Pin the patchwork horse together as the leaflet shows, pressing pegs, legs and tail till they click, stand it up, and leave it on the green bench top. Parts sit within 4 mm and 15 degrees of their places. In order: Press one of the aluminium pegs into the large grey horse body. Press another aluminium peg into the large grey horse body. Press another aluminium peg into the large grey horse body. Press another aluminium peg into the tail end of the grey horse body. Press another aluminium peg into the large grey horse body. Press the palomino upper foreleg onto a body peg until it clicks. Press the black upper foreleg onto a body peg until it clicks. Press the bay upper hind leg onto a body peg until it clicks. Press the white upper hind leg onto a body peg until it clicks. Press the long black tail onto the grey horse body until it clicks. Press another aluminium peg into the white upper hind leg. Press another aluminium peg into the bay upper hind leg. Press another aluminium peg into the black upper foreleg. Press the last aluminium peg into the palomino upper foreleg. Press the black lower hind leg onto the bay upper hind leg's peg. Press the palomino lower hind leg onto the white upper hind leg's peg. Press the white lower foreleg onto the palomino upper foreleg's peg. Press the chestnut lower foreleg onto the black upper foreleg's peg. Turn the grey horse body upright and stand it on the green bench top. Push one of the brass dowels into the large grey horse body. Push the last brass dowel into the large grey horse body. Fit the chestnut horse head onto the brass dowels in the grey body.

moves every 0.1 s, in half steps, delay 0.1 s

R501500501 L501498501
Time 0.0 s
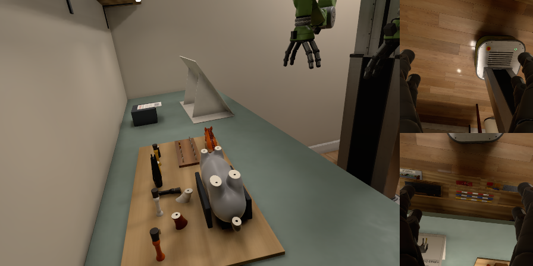C522 R604541509500600500539500408126t518426647i518574647m482574647r482426647e650499567 L630541409500600500461500592126t518574647i518426647m482426647r482574647e679500464

hold
Re500498500 Le497512497
L501500501
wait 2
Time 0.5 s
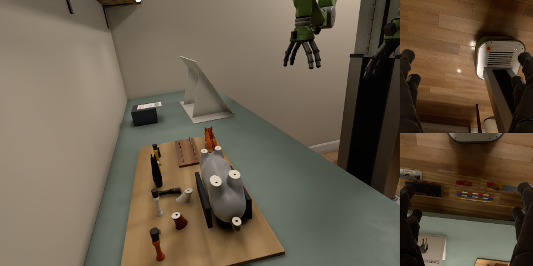C522 R604541509500600500539500408126t518426647i518574647m482574647r482426647e650499567 L630541409500600500461500592126t518574647i518426647m482426647r482574647e678501464

hold
B501501500
B503504500
B506510499
B510517498
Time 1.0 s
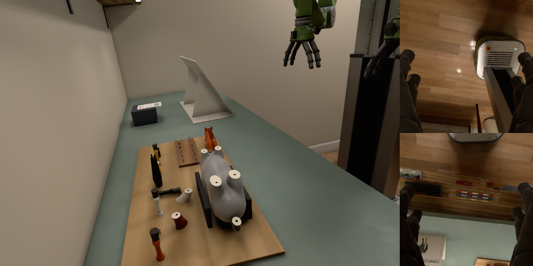C522 R603541509500600500539500408126t518426647i518574647m482574647r482426647e650499566 L630540409500600500461500592126t518574647i518426647m482426647r482574647e678501463

B514524498
B517529498
B520535498
B524540497
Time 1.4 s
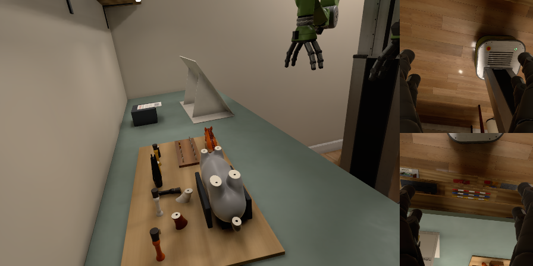C522 R602541499500600500539500408126t518426647i518574647m482574647r482426647e648499556 L628540398500600500462500592126t518574647i518426647m482426647r482574647e676501453

B527544496
B529548496
B531552496
B533555496
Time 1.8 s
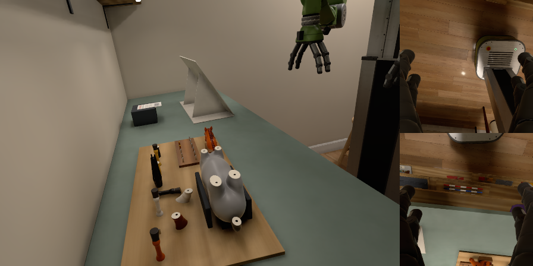C522 R599541478500600500538500407126t518426647i518574647m482574647r482426647e646499534 L623540377500600500463500593126t518574647i518426647m482426647r482574647e673501431

B535558495
B536560495
B537561495
B537562496
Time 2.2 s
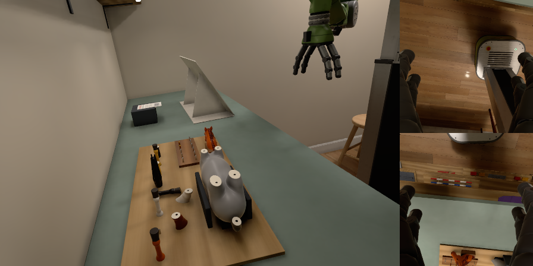C522 R594541450500600500536500407126t518426647i518574647m482574647r482426647e642499506 L617541349500600500464500593126t518574647i518426647m482426647r482574647e667501402

B537563495
B537562495
B537560495
B536559496
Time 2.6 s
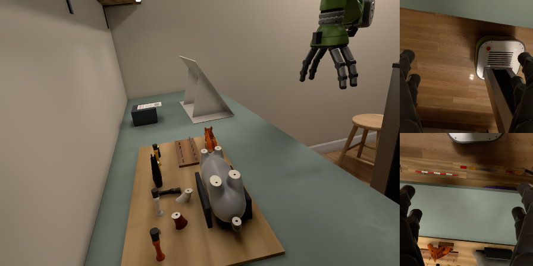C522 R588541420500600500535500406126t518426647i518574647m482574647r482426647e637499476 L610541319500600500465500594126t518574647i518426647m482426647r482574647e661501372

B534557495
B532553496
B530549496
B527546496
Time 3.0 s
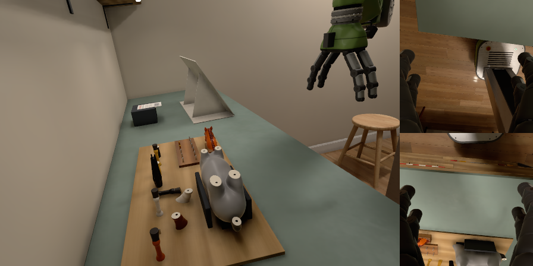C522 R582541392500600500534500406126t518426647i518574647m482574647r482426647e632499448 L603541291500600500467500594126t518574647i518426647m482426647r482574647e655501344

B524541496
B522537497
B519531498
B515525498
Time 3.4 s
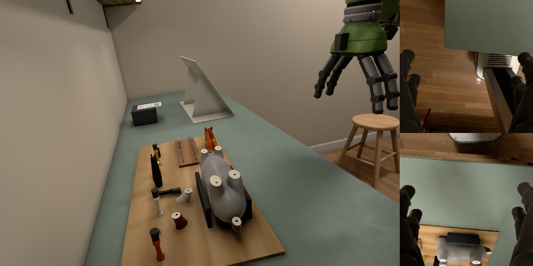C522 R578541373500600500533500406126t518426647i518574647m482574647r482426647e629499428 L598541271500600500468500595126t518574647i518426647m482426647r482574647e650501323

B511519499
B508514499
B504507500
hold
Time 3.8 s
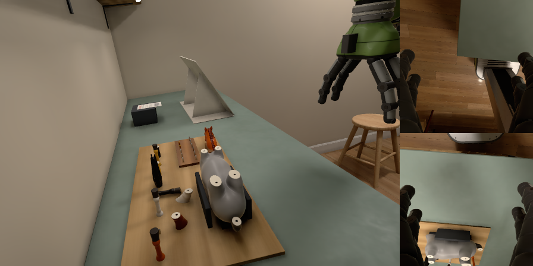C522 R576541363500600500532500405126t518426647i518574647m482574647r482426647e627499418 L595541261500600500468500595126t518574647i518426647m482426647r482574647e648501313

hold
hold
hold
hold
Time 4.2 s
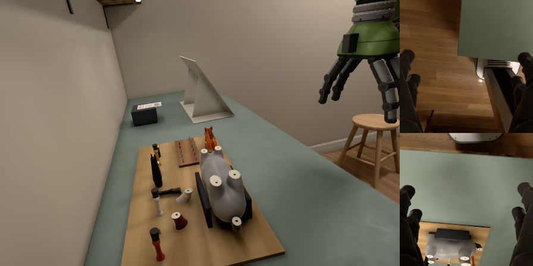C522 R576541363500600500532500405126t518426647i518574647m482574647r482426647e627499417 L595540261500600500468500595126t518574647i518426647m482426647r482574647e648501312

hold
E492501
E468504
E435509
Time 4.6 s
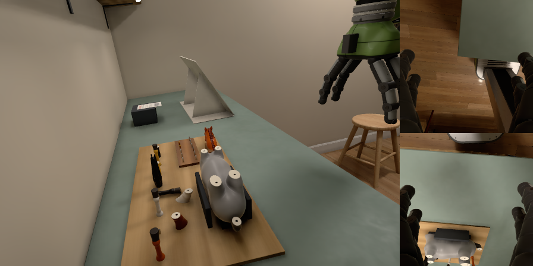C522 R576541362500600500532500405126t518426647i518574647m482574647r482426647e626499417 L595541261500600500468500595126t518574647i518426647m482426647r482574647e647501312

E405513
E388515
E390514
E411512
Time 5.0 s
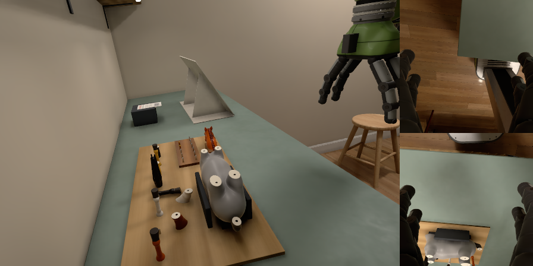C522 R576541363500600500532500405126t518426647i518574647m482574647r482426647e626499417 L595541261500600500468500595126t518574647i518426647m482426647r482574647e647501312

E445507
hold
hold
hold
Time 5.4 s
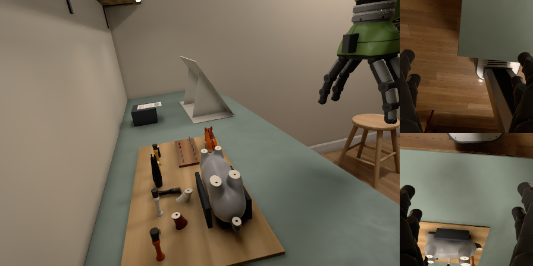C522 R576541363500600500532500405126t518426647i518574647m482574647r482426647e626499417 L595541261500600500468500595126t518574647i518426647m482426647r482574647e647501312

hold
hold
hold
R485490507500500504500 L491500511502510504500
R469480514498502506500 L480504522503522510500e507502509
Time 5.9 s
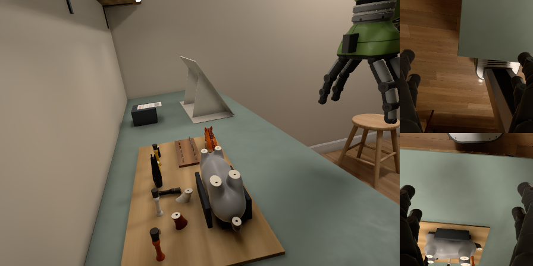C522 R576541363500600500532500405126t518426647i518574647m482574647r482426647e627499417 L595541261500600500469500595126t518574647i518426647m482426647r482574647e647501312

R450470520497504510500 L469506534505534516500
R436460523497504514500e487498481 L460508543506544521500
R424452528497504516500e480500476 L450508554508554527500e504514504
R415448531497506518500 L441508562508564531500
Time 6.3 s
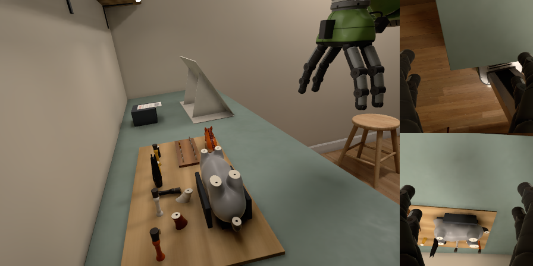C522 R564534367492600498530500405126t518426647i518574647m482574647r482426647e625498414 L587542269488599506497494600126t518574647i518426647m482426647r482574647e649503314

R413446533497506518500 L441504565503566536500
R413448531497506518500 L443502566501566538500
R413446531497506518500 L445496566499566540500
R413446531494506520500 L444494568497564542500
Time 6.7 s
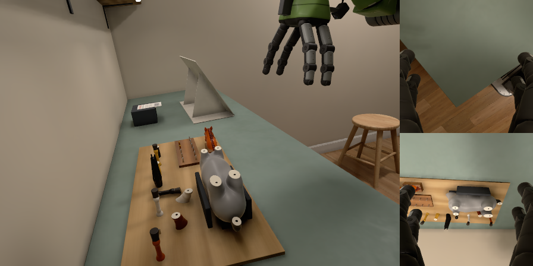C522 R544522374480598495526501403126t518426647i518574647m482574647r482426647e618496409 L573543283469593518546498589126t518574647i518426647m482426647r482574647e651508316

R413446533494504520500 L448490568492562546500
R413446533497504518500 L453486564490560549500
R413446531497506518500 L455480563486556551500
R415448529496506520500 L455478563484554551500
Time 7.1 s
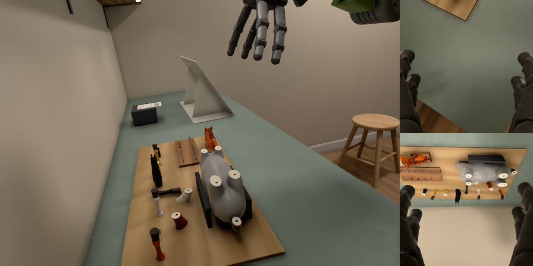C522 R524511380468594493522500403126t518426647i518574647m482574647r482426647e607494406 L562540298451581531577524559126t518574647i518426647m482426647r482574647e654513318

R434458525497504516500 L461476561480552553500
R455470516497504512500 L463472557478548554500
R473480510 L468468554473544556500
R485486507500502506500 L472466552471542558500
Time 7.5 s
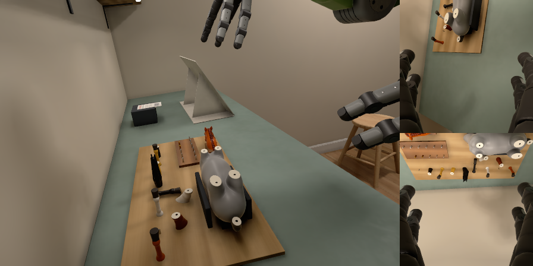C522 R511503385459591492519500402126t518426647i518574647m482574647r482426647e597492405 L552535311436565541576561522126t518574647i518426647m482426647r482574647e657517320

R496494504 L474464548469538560500
R500498500 L476464544465532559500
L481462539461526561500
L483462535459522561500
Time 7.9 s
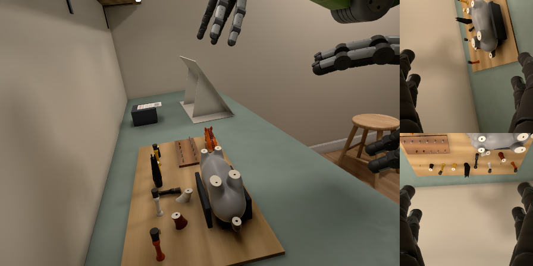C522 R509502386457590492519500402126t518426647i518574647m482574647r482426647e596492405 L546526321423545546544589486126t518574647i518426647m482426647r482574647e662519321

L488462529455518559500
L490460523451512558500
L495462518449506558500
L497464512447502556500
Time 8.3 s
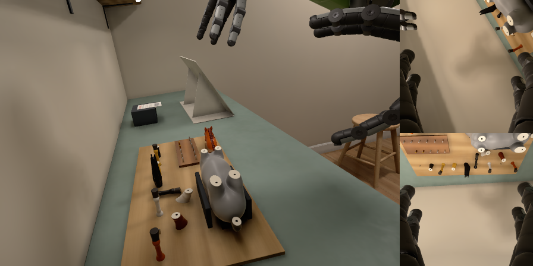C522 R509502386457590492519500402126t518426647i518574647m482574647r482426647e595492405 L543517327413524543500588452126t518574647i518426647m482426647r482574647e668521322

L502466506444496552500
L504470500444492546500
L506478496451490536500
L506484496462492527500
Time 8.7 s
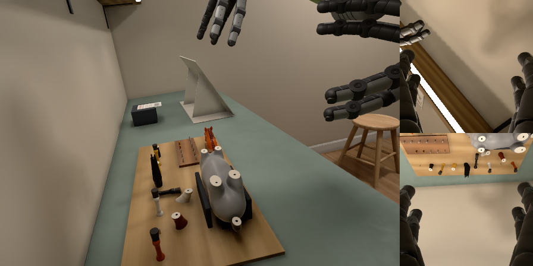C522 R509502386457590492519500402126t518426647i518574647m482574647r482426647e595492405 L542510327406507534476557422126t518574647i518426647m482426647r482574647e674521322

L504490498474494518500
L502492498485496513500
L502496498491498507500
hold
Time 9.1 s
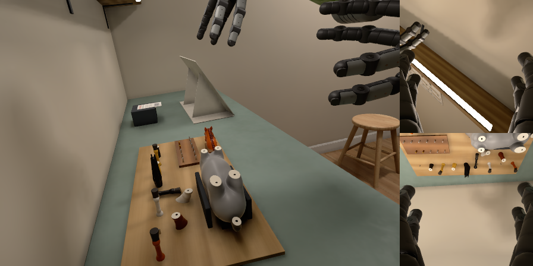C522 R509502386457590492519500402126t518426647i518574647m482574647r482426647e595492404 L543508327405501530473540412126t518574647i518426647m482426647r482574647e677521321

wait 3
L504498502
R506498502 L506498502
hold
hold
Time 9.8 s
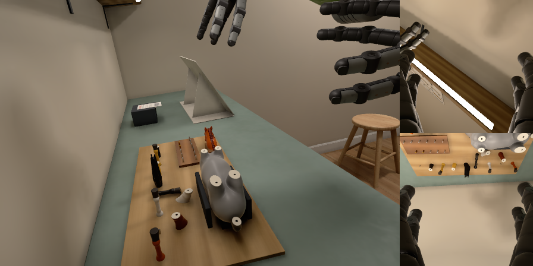C522 R509502386457590492519500402126t518426647i518574647m482574647r482426647e596492405 L543508327404500530473539412126t518574647i518426647m482426647r482574647e678521321

hold
hold
R502506500e494512500 L502506500
R502518500e494524500 L502518500
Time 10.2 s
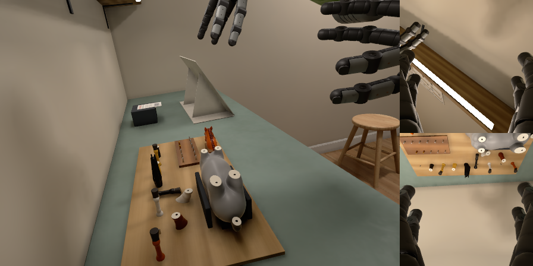C522 R509502386457590492519500402126t518426647i518574647m482574647r482426647e596492405 L543508327404500530473539412126t518574647i518426647m482426647r482574647e678521321

R502530500e498534500 L502532502e502530500
R502540500e500544500 L502542502e502538500
R504552500e502552500 L504552500e502546500
R504560500e504558500 L504560498e502550500
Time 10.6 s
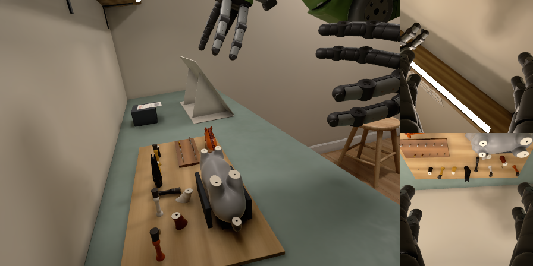C522 R509511386457590492519500402126t518426647i518574647m482574647r482426647e595503405 L543518327405501530473539412126t518574647i518426647m482426647r482574647e678530321

R502552500e502550500 L502550500e500548500
R502546500e500546500 L502544500e500546500
R502544500e500546500 L502544500e500544500
R502542500e498544500 L502544500e500544500
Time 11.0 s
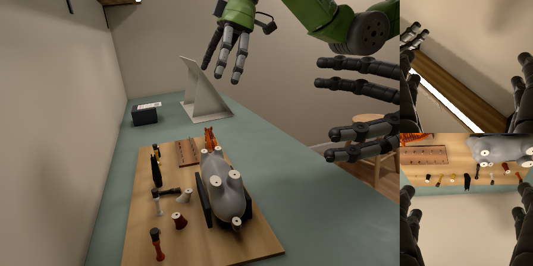C522 R509521386457590492519500402126t518426647i518574647m482574647r482426647e596511405 L543528327404500530473539412126t518574647i518426647m482426647r482574647e678538321

R502540500e498542500 L502540500e500544500
R502540500e500542500 L502540500e500544500
R504540500e500542500 L502542500e500544500
R504538500e500542500 L504538500e500544500
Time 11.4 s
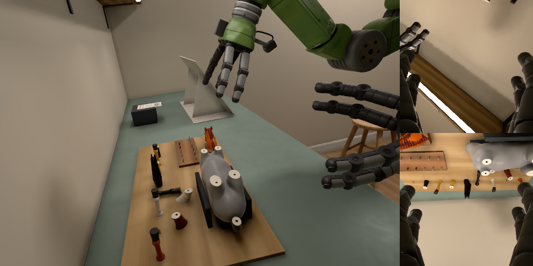C522 R509531386457590492519500402126t518426647i518574647m482574647r482426647e596520405 L543537327404500530473539412126t518574647i518426647m482426647r482574647e678547321

R502530500e496536500 L504530500e500544500
R502518500e496522500 L502518500e498528500
hold
hold
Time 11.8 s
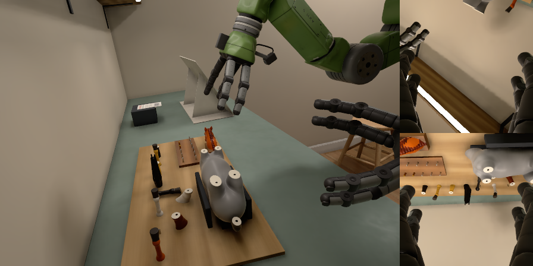C522 R509536386457590492519500402126t518426647i518574647m482574647r482426647e595528404 L543543327404500530473539412126t518574647i518426647m482426647r482574647e678556321

hold
hold
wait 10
Lt500494500i500505500m500504500r500512495
Lt500485503i500516504m500516504r500522487
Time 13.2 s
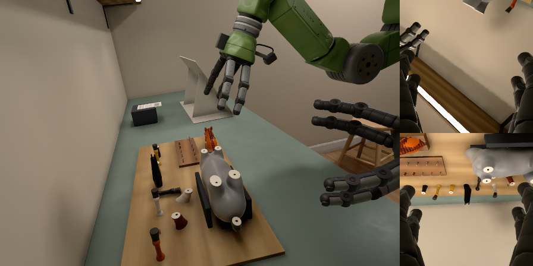C522 R509536386457590492519500402126t518426647i518574647m482574647r482426647e595528404 L543543327404500530473539412126t518574647i518426647m482426647r482574647e678555321

Lt500463507i500521505m500521505r500524485
Lt500457505i500522504m500521504r500520486
Lt500457500i500517501m500516501
Lt500468496i500511500m500512500r500506495
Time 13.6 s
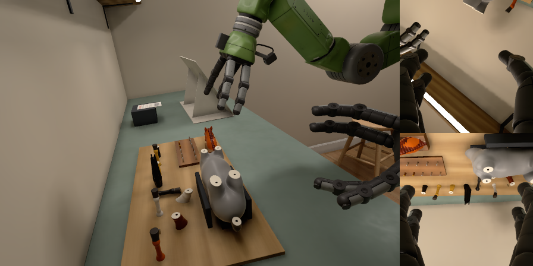C522 R509536386457590492519500402126t518426647i518574647m482574647r482426647e595528404 L543543327404500530473539412081t518542653i518445651m482445651r482598633e678555321

Lt500478494i500509498m500510498
Lt500485493i500509498m500509498
Lt500493496i500508498m500508498
Lt500497498i500508497m500508497
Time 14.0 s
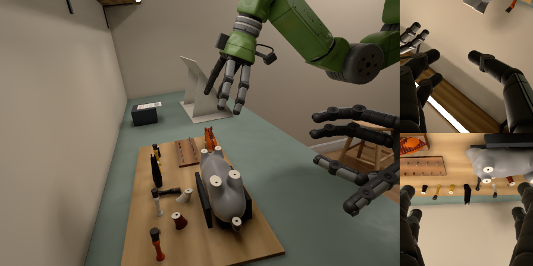C522 R509536386457590492519500402126t518426647i518574647m482574647r482426647e595528404 L543543327404500530473539412032t518507647i518459650m482459650r482601630e678555321

hold
Lm500504498
Rt500503500i500498500m500498500r500502500 L502498504
R500500502500496500500t500508500i500492500m500492500r500508500 L497500514496504500500
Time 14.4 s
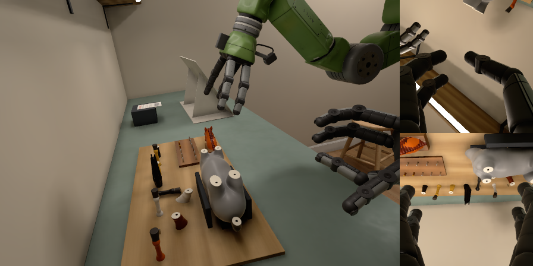C522 R509536386457590492519500402126t518426647i518574647m482574647r482426647e595528404 L543543327404500530473539412022t518504645i518467647m482467647r482601631e678555321

R498504504500492500500t500512500i500488500m500488500r500512500 L492502527492510499500
R496508506500488498500t500511500i500489500m500489500r500511500 L485504543488518501500
R491512507502486498500t500508500i500489500m500489500r500511500 L481504557484522501500
R489514507502484498500t500506500i500489500m500489500r500511500 L477508566482526501500
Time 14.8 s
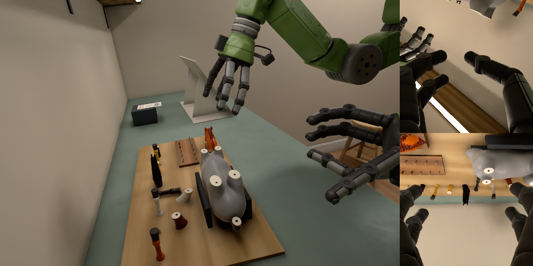C522 R509537386458590490524500403109t518438647i518562647m482562647r482438647e595528405 L541544333407502536467534412021t518504645i518467647m482467646r482601631e674556320

R489514509502482498500t500504500i500489500m500489500r500511500 L474508572480528500500
R489514509502480498500t500505500i500489500m500489500r500511500 L474508574478530500500
R489514509502480498500t500507499i500489497m500489497r500511497 L474508576478530502500
R491514509502480498500t500508500i500489493m500489493r500511493 L474508576478530502500
